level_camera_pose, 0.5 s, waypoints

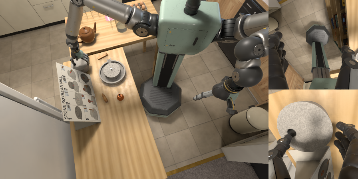R -480 989 696, -11 99 -2, 98 11 15, 99, tips 0 -59 145, 23 57 147, 0 57 147, -23 57 146. L 340 646 228, 0 100 0, -99 0 15, 126, tips 0 76 145, 23 -74 147, 0 -74 147, -23 -74 147. Base. Camera 1065, -3 91 41, 100 4 0
R380747424489599498598511515099t500500500i500500500m500500500r500500500 L585661307500600500401500515126t500500500i500500500m500500500r500500500 B500500500

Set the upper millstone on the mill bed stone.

R380754424489599498598511515099
